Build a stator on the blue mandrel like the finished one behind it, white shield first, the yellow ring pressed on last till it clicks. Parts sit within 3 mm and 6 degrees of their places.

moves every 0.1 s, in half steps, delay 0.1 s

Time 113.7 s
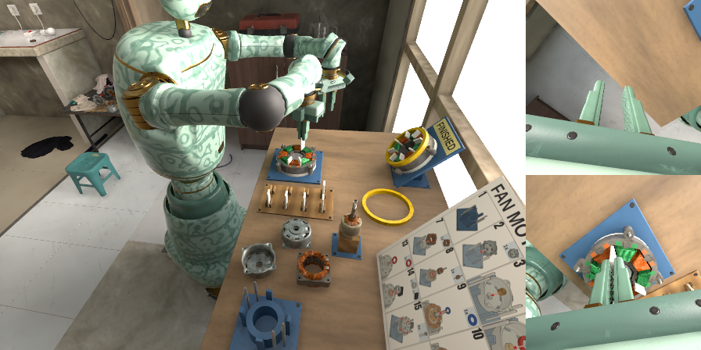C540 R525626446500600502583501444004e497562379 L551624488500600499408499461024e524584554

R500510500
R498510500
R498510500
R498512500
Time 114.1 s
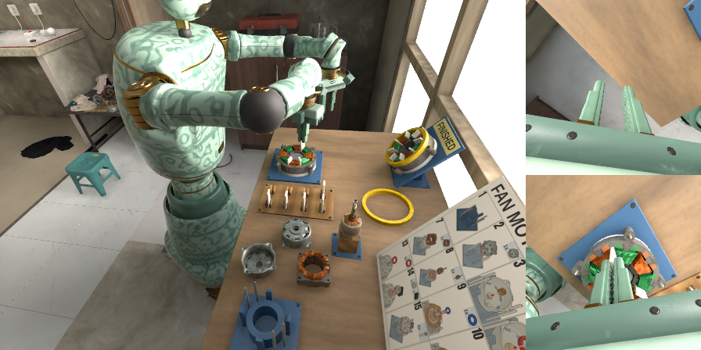C540 R525628446500600502583501444004e497564379 L551624488500600499408499461024e524584554

R500512500
R500510500
R498510500
R498510500
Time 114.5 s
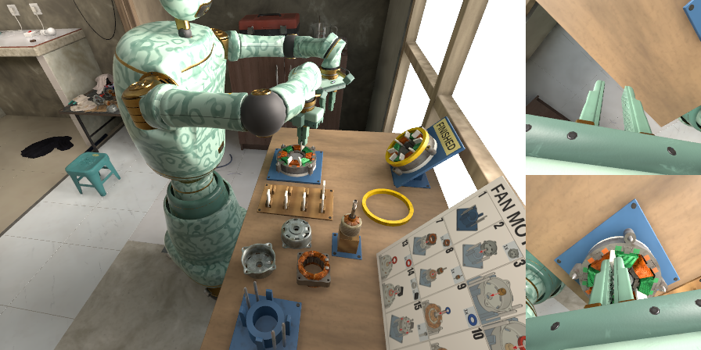C540 R525631446500600502583501444004e497565379 L551624488500600499408499461024e524584554

R498510500
R500510500
R500510500
hold
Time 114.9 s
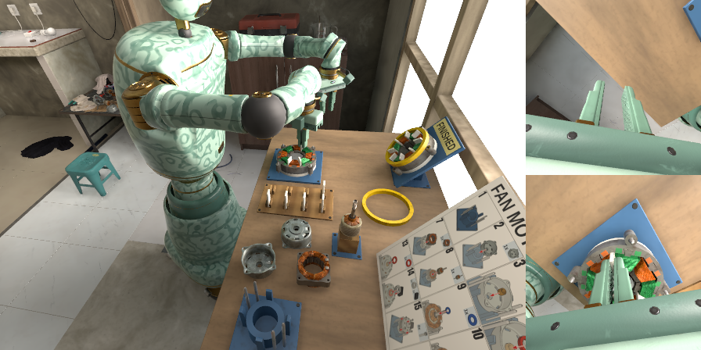C540 R525633446499600502583501444004e497567379 L551624488500600499408499461024e524584554

hold
R498500500500500500510
hold
R498498500
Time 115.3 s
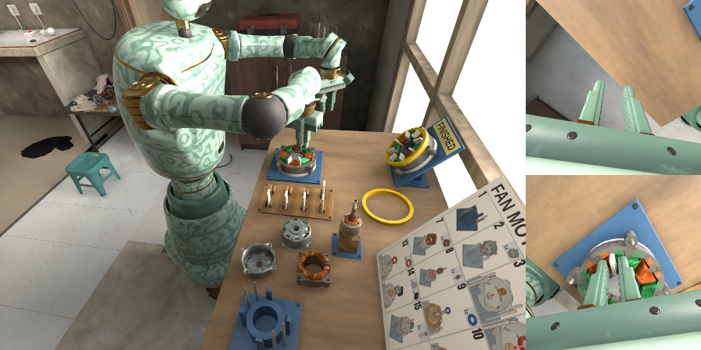C540 R525634446499600502583501444014e497567379 L551624488500600499408499461024e524584554

R500486498
R501470496
R505464470500492500500
R513470435500484500503
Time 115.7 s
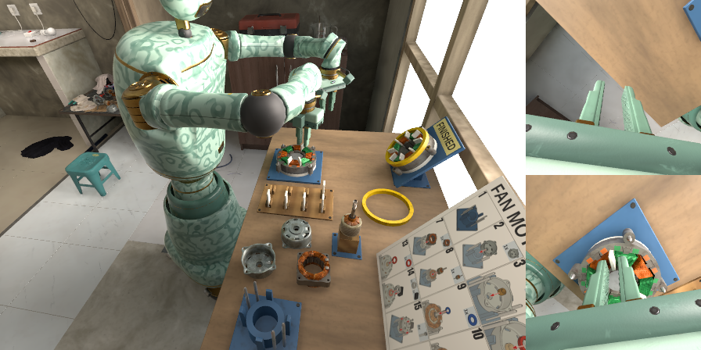C540 R525630445499600502583501444014e497566379 L551624488500600499408499461024e524584554

R521484402500478500500
R526494382500472498500
R527498376498470499500
R525498378498472499500
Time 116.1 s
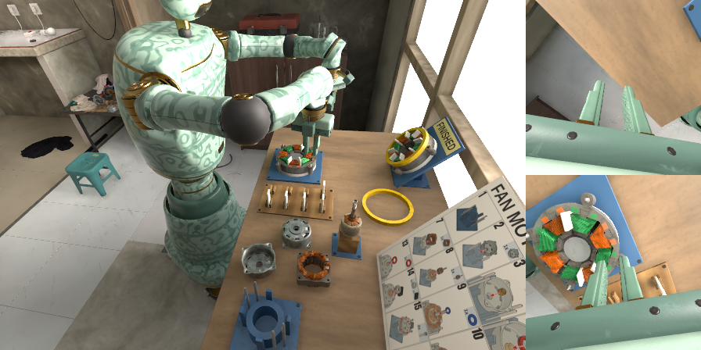C540 R530627423500600502592501460017e489562367 L551624488500600499408499461024e524584554

R524502389498474500500
R521508404500476500500
R514516433500484498500
R505522464498492499500
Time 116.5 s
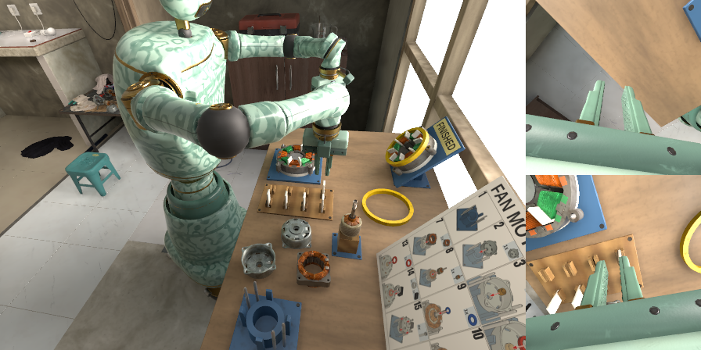C540 R535629401500600501597500477017e480561356 L551624488500600499408499461024e524584554

R502516485498496500500
R501506496
hold
hold
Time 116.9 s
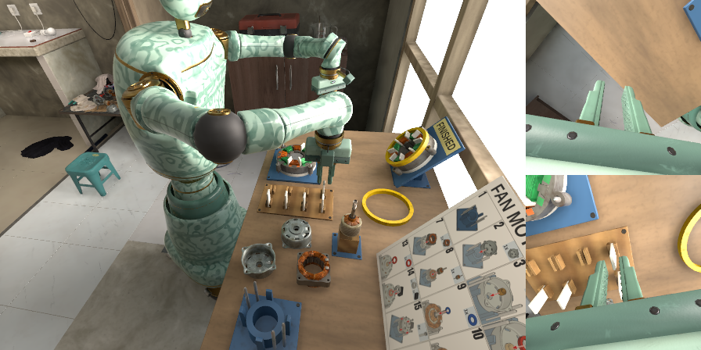C540 R535632398500600501598500480017e479562355 L551624488500600499408499461024e524584554

hold
hold
R499498502
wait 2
R500506502
R500514502
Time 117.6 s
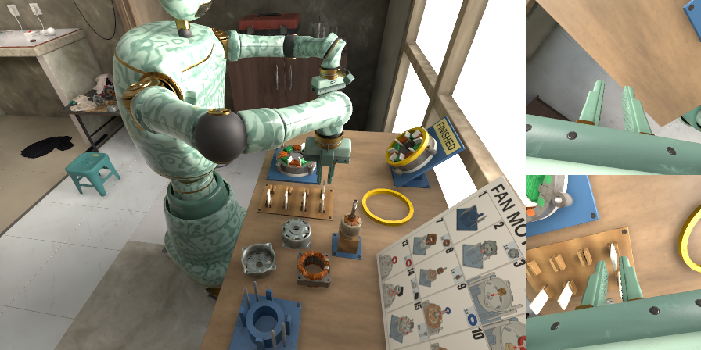C540 R535631398500600501598500480017e479562355 L551624488500600499408499461024e524584554

R500516500
R500512500
R498506500
R498502500500500498483
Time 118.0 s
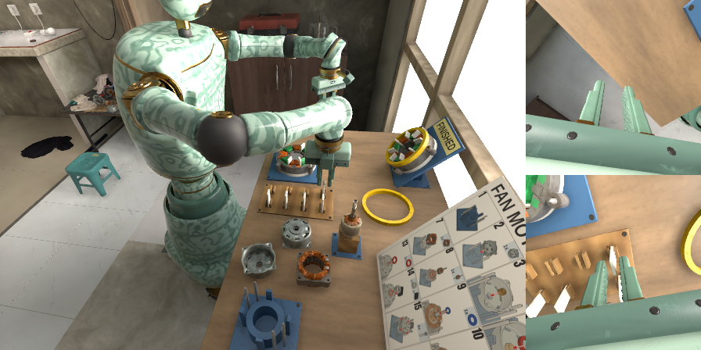C540 R536634398500600501598500480017e480564355 L551624488500600499408499461024e524584554

hold
hold
hold
R500496500
R500478500
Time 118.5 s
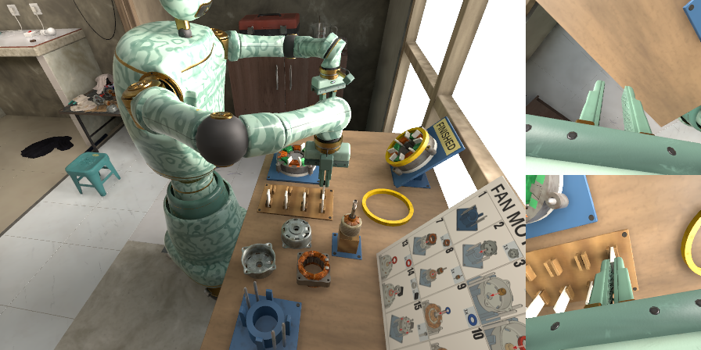C540 R535635398501600500598499480004e479564355 L551624488500600499408499461024e524584554

R498458500
R496438507500498500500
R491432521500494500500
R479444555500488500500
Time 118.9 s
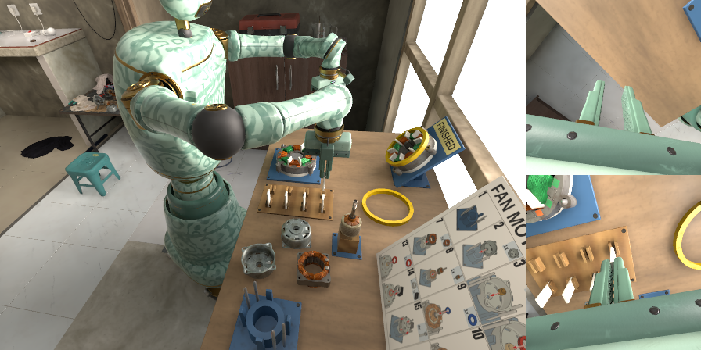C540 R535625399501600501598499481004e479560355 L551624488500600499408499461024e524584554

R464464587500480502500
R457482610500474502500
R455494618500472500500
R454500621500474500500
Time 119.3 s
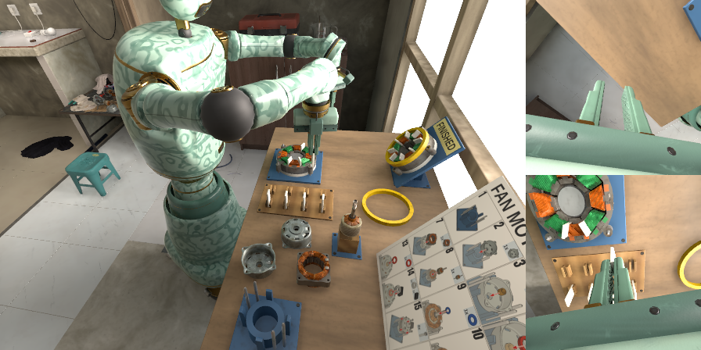C540 R528619418500600500600500496004e483555360 L551624488500600499408499461024e524584554

R453502617500474500500
R458504605500476500500
R466508585502480500500
R477514557502486501500
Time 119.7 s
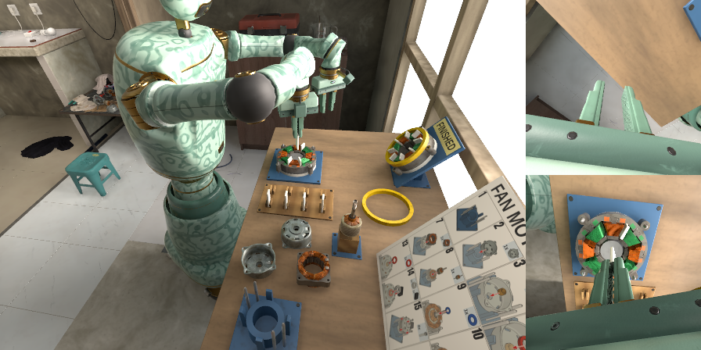C540 R519619441501600500599499514004e492554374 L551624488500600499408499461024e524584554

R487518530
R495514512
hold
hold
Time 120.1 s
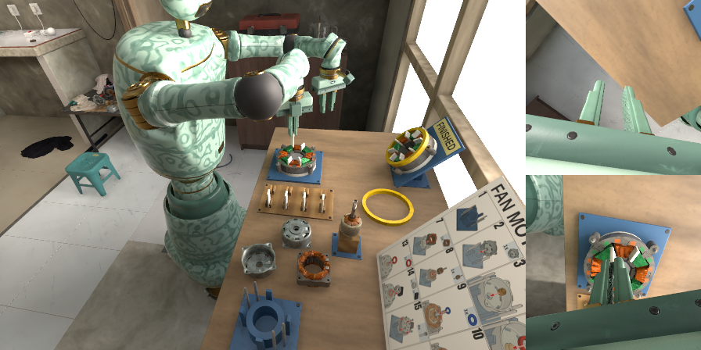C540 R517622447500600501598500518004e496556379 L551624488500600499408499461024e524584554

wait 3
R500498500500498498500
R500498502
R499500502
R498504500
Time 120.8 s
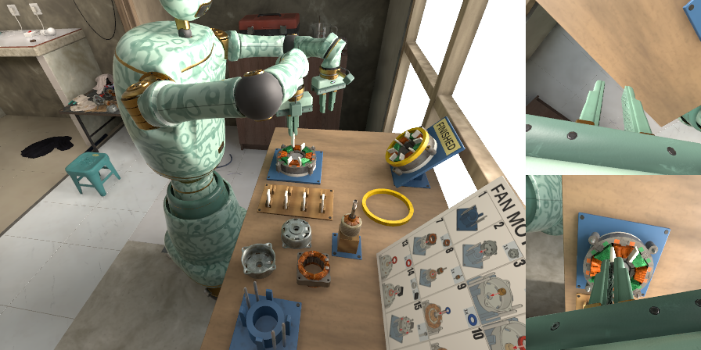C540 R517622448501600500598499519004e496556380 L551624488500600499408499461024e524584554

R498508500
R500510500
R500510500
R498510500
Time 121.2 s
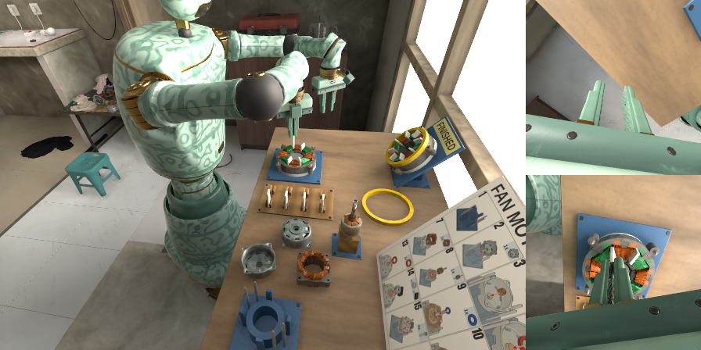C540 R517624448501600500598499519004e496557380 L551624488500600499408499461024e524584554

R498510500
R498512500
R500512500
R500510500
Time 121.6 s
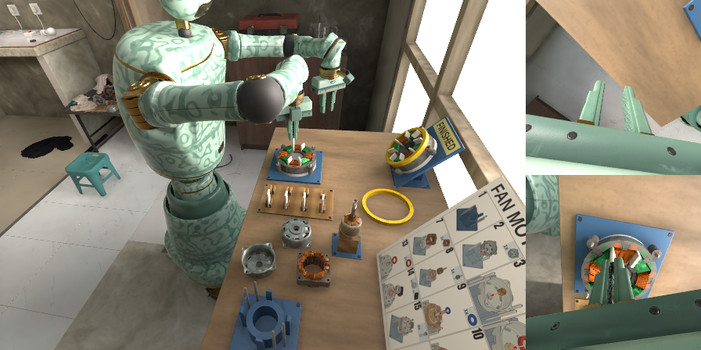C540 R517627448501600501598499519004e496558380 L551624488500600499408499461024e524584554

R500510500
R498510500
R498510500
R498510500
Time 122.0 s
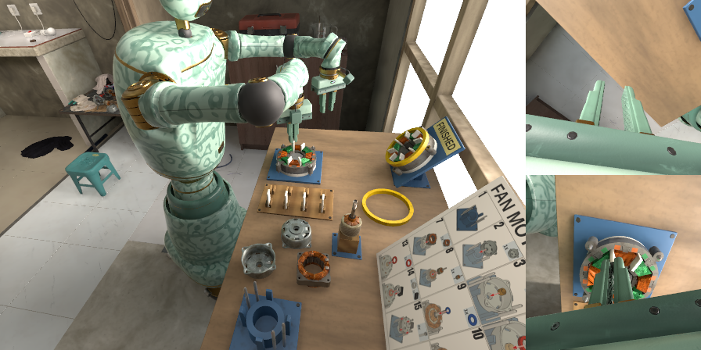C540 R517629448501600500598499519004e496560380 L551624488500600499408499461024e524584554

R500510500
R500512500
R498512500
R498510499
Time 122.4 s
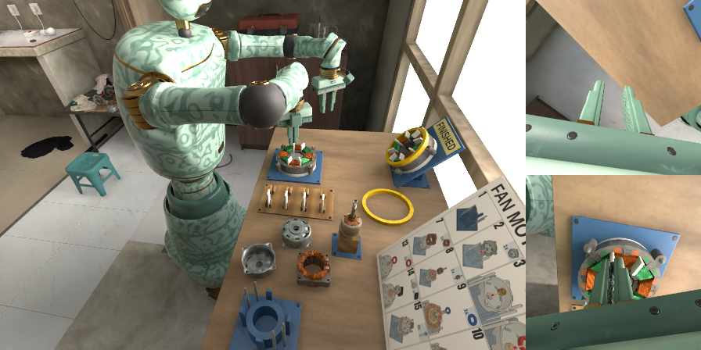C540 R517632448501600500598499519004e497561380 L551624488500600499408499461024e524584554

R498510499
R500508500
hold
hold
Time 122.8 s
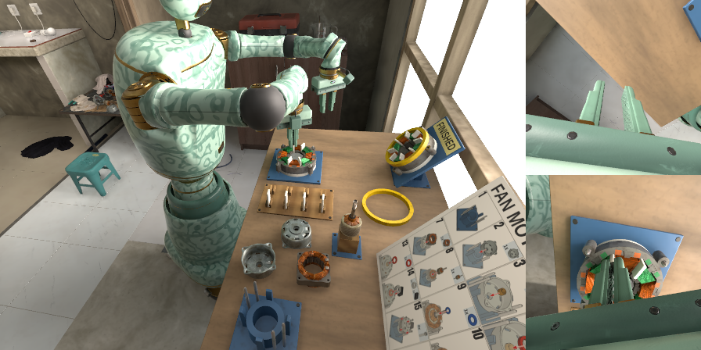C540 R517633448501600500598499519004e497563380 L551624488500600499408499461024e524584554

hold
R498502500500500500510
hold
hold
R500498500
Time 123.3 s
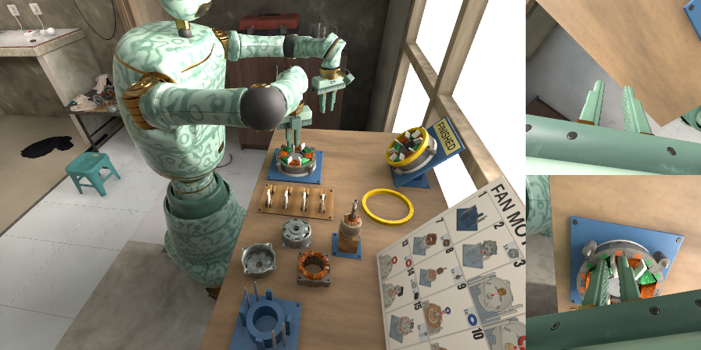C540 R517634448500600500598500519014e497563380 L551624488500600499408499461024e524584554

R500490500
R500474498
R491466482500502500500
R479470450500510500500
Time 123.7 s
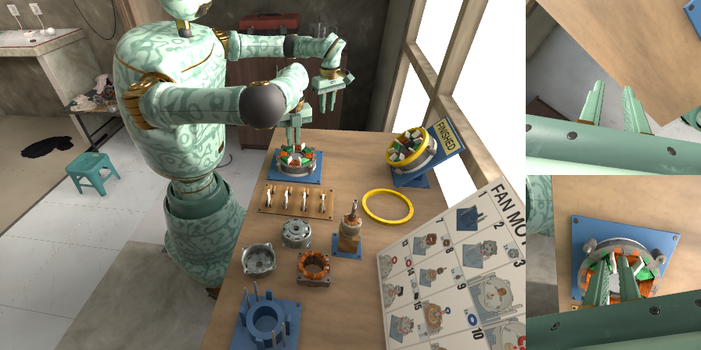C540 R517631447501600501598499519014e497561380 L551624488500600499408499461024e524584554

R469478419500516500503
R460490397500522500500
R455496387500524500500
R454500384500524502500
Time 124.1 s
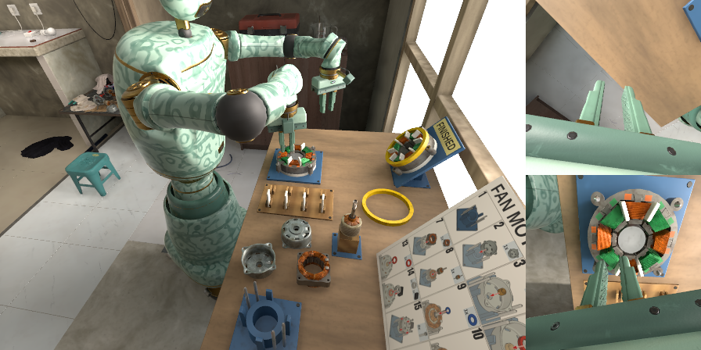C540 R510627429501600501600499506017e488559365 L551624488500600499408499461024e524584554

R454500384500524502500
R454500384498524500500
R456504391498522500500
R462508406499520502500
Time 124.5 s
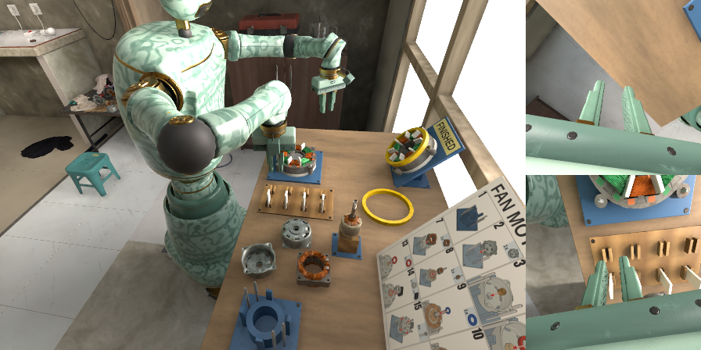C540 R501627405501600501599499489017e467560346 L551624488500600499408499461024e524584554

R472514431499514502500
R484520459498508500500
R493520479498504500500
hold
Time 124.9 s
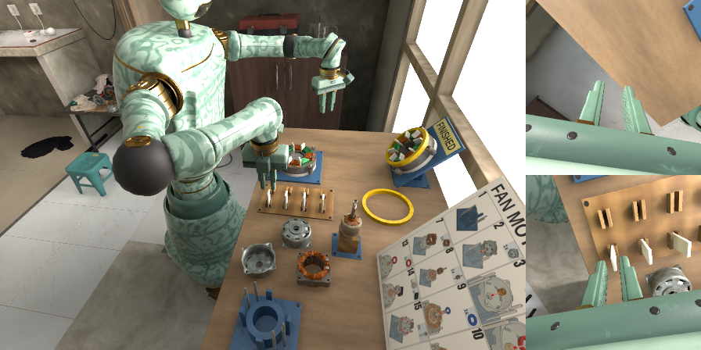C540 R496630393501600501598499480017e451563338 L551624488500600499408499461024e524584554

hold
hold
R498506499
R498514499
R500518498
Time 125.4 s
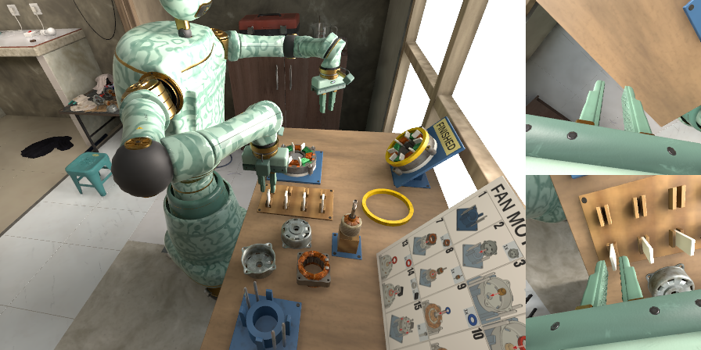C540 R496632392500600500598500480017e450564337 L551624488500600499408499461024e524584554

R500516500
hold
R498502500500500500483
hold
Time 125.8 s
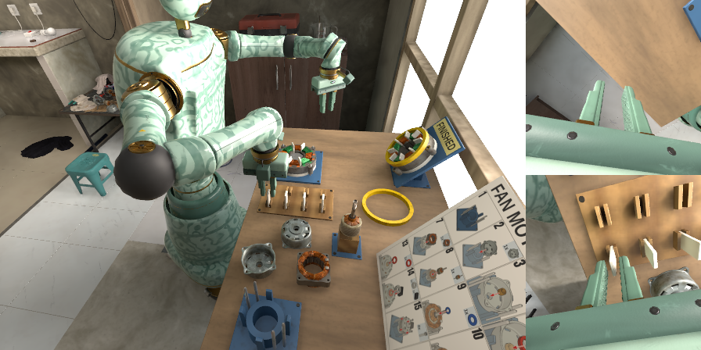C540 R496635392500600500598500480017e451566337 L551624488500600499408499461024e524584554

hold
hold
R500496500
R500476500
R500454502
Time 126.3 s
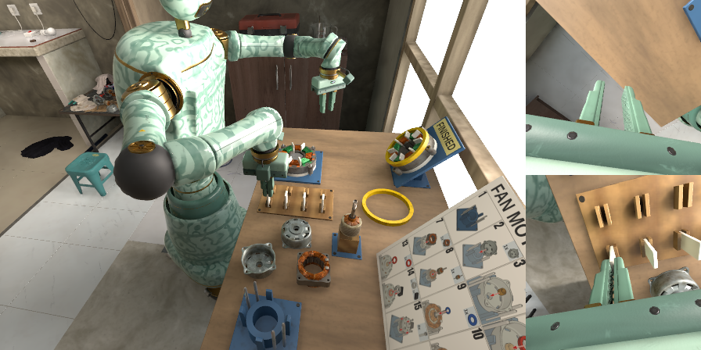C540 R496635392500600500598500480004e450565337 L551624488500600499408499461024e524584554

R504434509500494500500
R513426519500484500500
R536444547500460500500
R559470572500438500500e593460551
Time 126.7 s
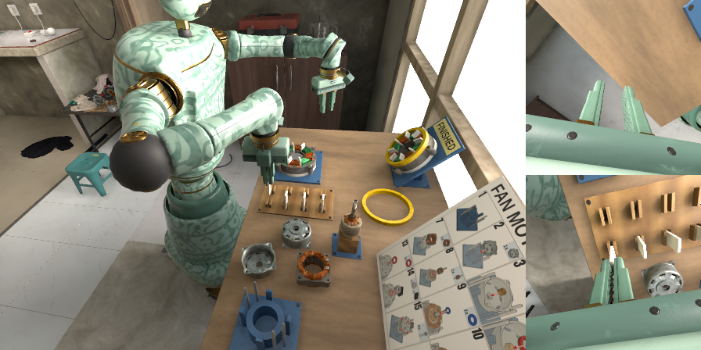C540 R497623394501600501599499485004e451560338 L551624488500600499408499461024e524584554

R571490587500426500500
R574496591500422498500
R574500591501420498500
R574500589502422500500
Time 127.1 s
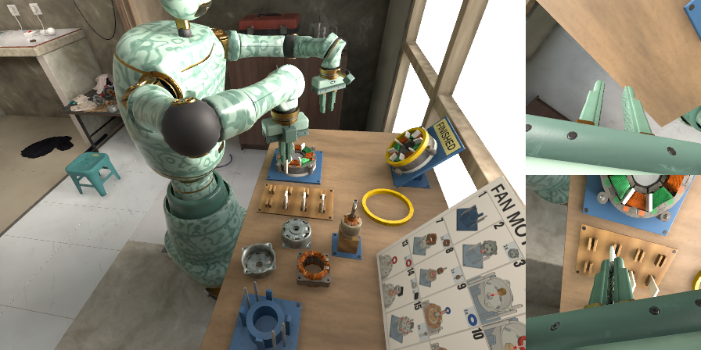C540 R511619410500600500594500535004e472553351 L551624488500600499408499461024e524584554

R565504581502430500500
R556506568501440498500
R538514546501460498500
R521520528500476498500
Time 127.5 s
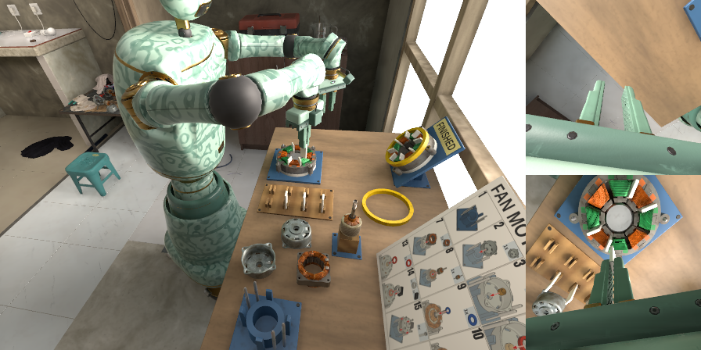C540 R525619427500600500565500576004e487552367 L551624488500600499408499461024e524584554

R509516510
hold
R500500500
hold
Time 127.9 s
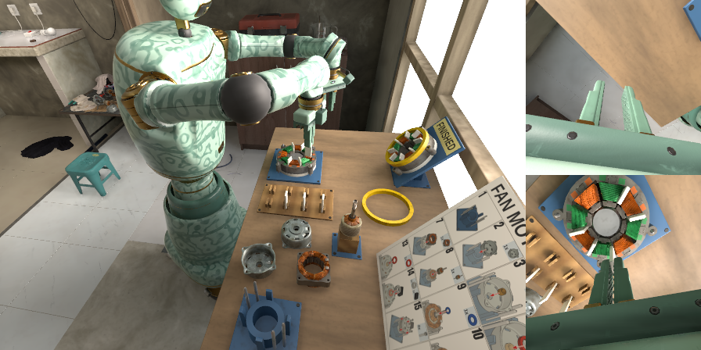C540 R528622431501600500556500583004e490553371 L551624488500600499408499461024e524584554

hold
hold
R498500499502500500500
hold
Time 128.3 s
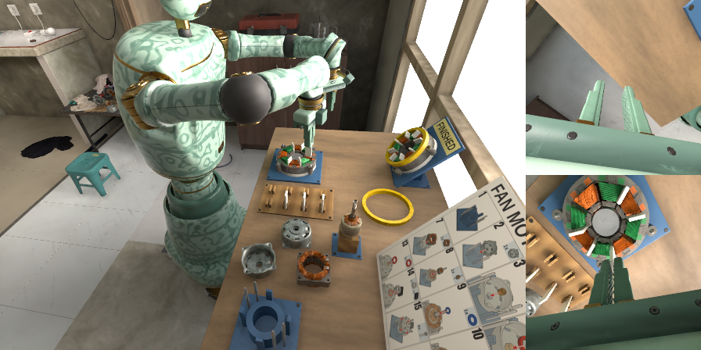C540 R528622431501600500556499583004e490553371 L551624488500600499408499461024e524584554

R498502499
R498506500
R498510500
R498512500
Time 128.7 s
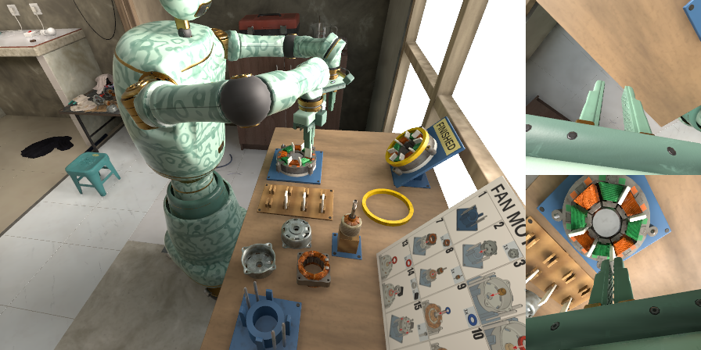C540 R528623431501600501556499583004e490554370 L551624488500600499408499461024e524584554

R498510500
R500510500
R500510500
R500512500
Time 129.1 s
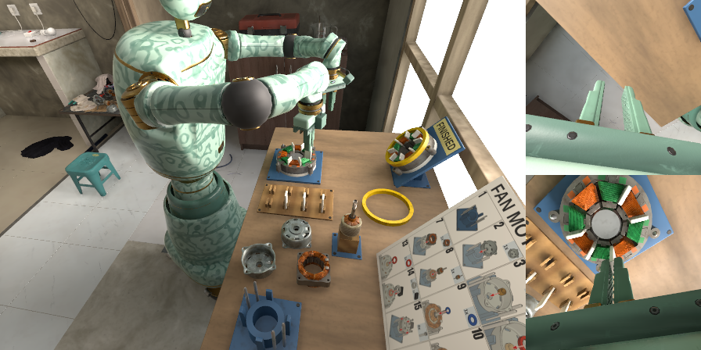C540 R528626431501600501556499583004e490555370 L551624488500600499408499461024e524584554

R498512500
R498510500
R498510500
R500510500
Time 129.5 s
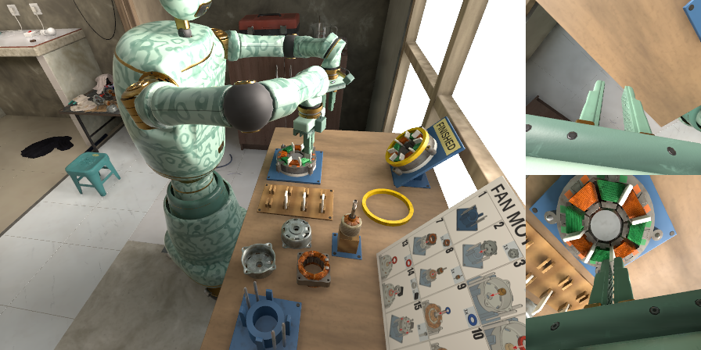C540 R528629431501600501556499583004e491557370 L551624488500600499408499461024e524584554

R500510500
R498510500
R498510500
R498510500
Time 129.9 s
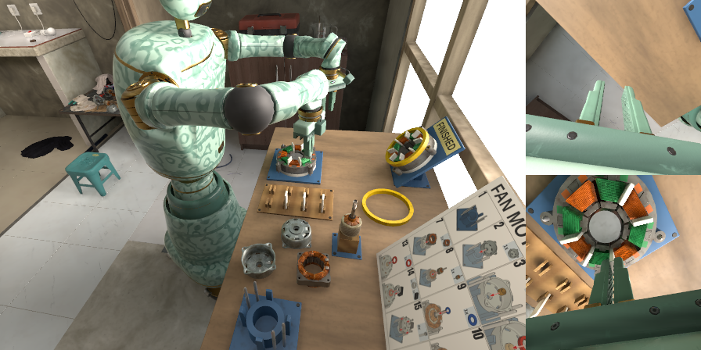C540 R528631431501600501556499583004e491558370 L551624488500600499408499461024e524584554

R500512500
R500512500
R500508500
hold
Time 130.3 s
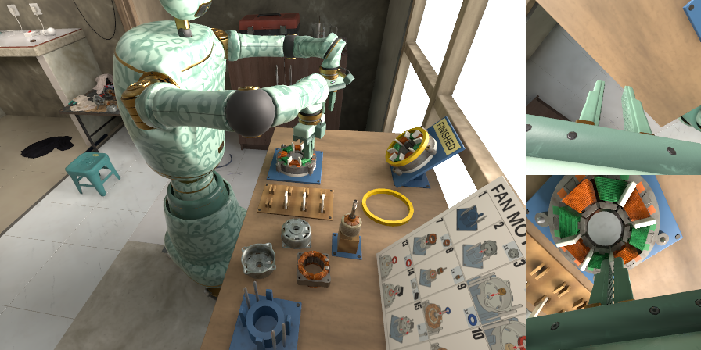C540 R528634431501600501556499583004e491560371 L551624488500600499408499461024e524584554

R498500500
hold
hold
R498498500500500500510
hold
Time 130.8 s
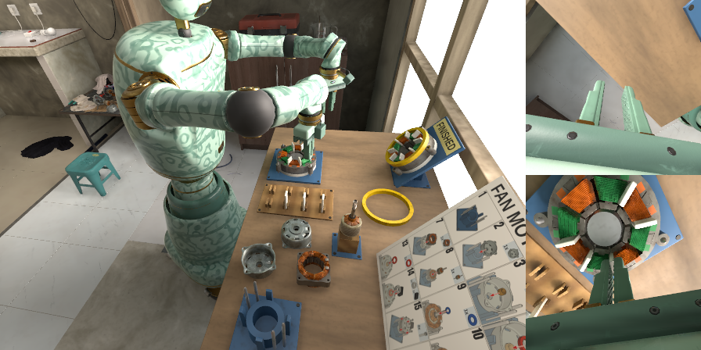C540 R528634431501600501556499583006e492560371 L551624488500600499408499461024e524584554

hold
hold
R500492498
R500476498
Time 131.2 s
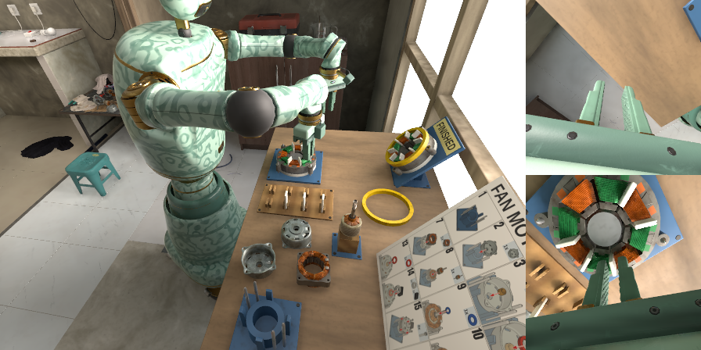C540 R528634431501600501556499583014e492560371 L551624488500600499408499461024e524584554

R493466487500510500500
R481468464500530500500
R468478440500550502503
R462490423500562500500
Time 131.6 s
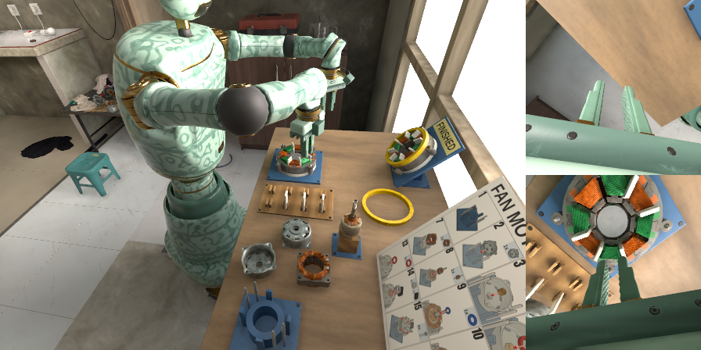C540 R526628426501600501568499574014e489557367 L551624488500600499408499461024e524584554

R459498418500568500500
R458500416500570502500
R458498416499570502500
R458498416498570500500
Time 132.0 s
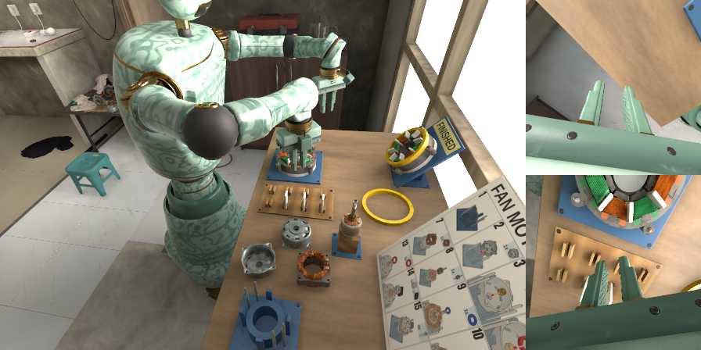C540 R517627408501600501595499532017e476558353 L551624488500600499408499461024e524584554

R460502421498566500500
R465508433500556500500
R475516449500542500500
R484520469499524502500
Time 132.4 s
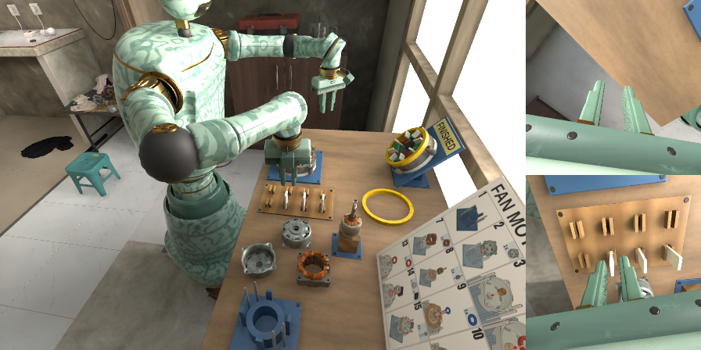C540 R509628392501600501599499488017e460561342 L551624488500600499408499461024e524584554

R493518487499510502500
R497510497498504500500
hold
hold
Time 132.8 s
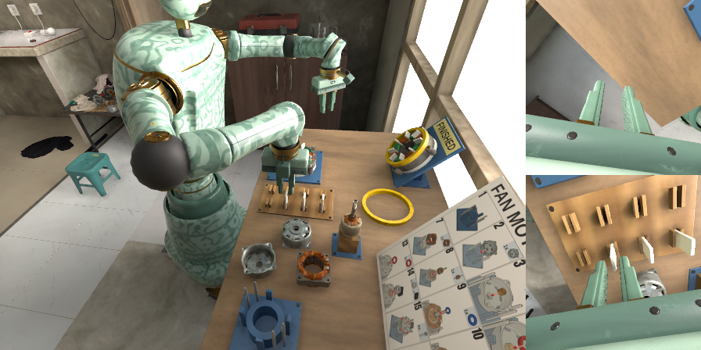C540 R508632390500600500598500480017e457563340 L551624488500600499408499461024e524584554

hold
R500506500
R500512500
R500516500
R500512500
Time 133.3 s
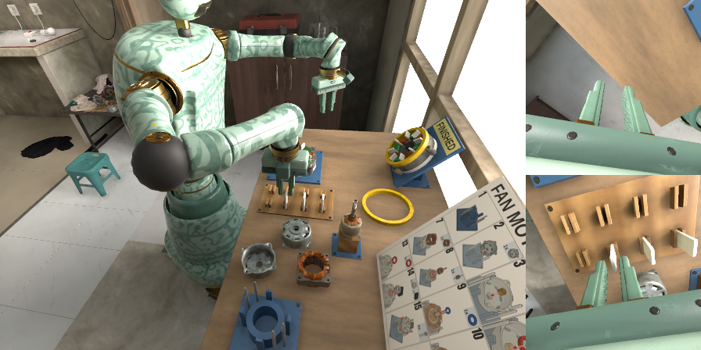C540 R508633390500600500598500480017e457564340 L551624488500600499408499461024e524584554

R498508500
R498502500502500500483
hold
R500498500500500500500
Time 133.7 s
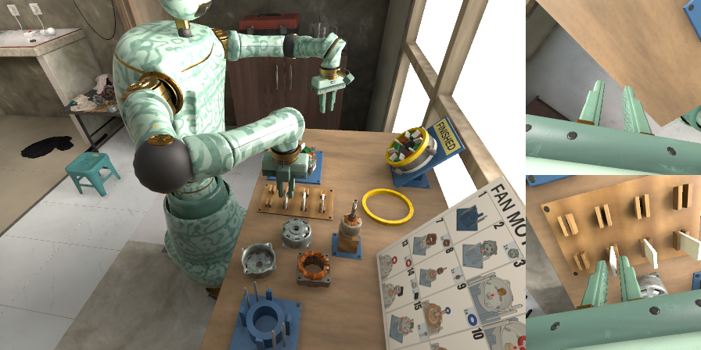C540 R508635390500600500598500480004e457565340 L551624488500600499408499461024e524584554

hold
R500496500
R498476500
R499454502
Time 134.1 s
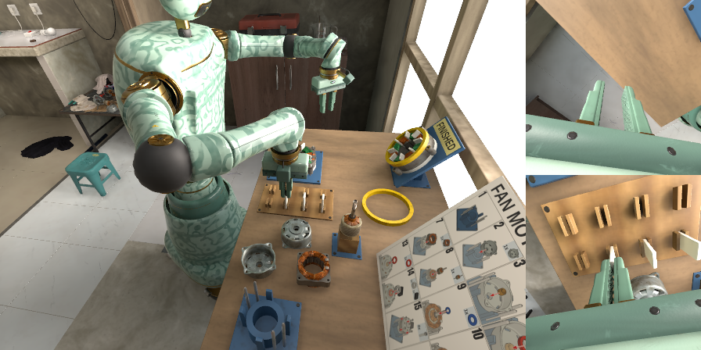C540 R508635390500600500598500480004e457565340 L551624488500600499408499461024e524584554

R499436513500492500500
R499428529500482500500
R501444564500460500500
R504470598500438500500e569464545
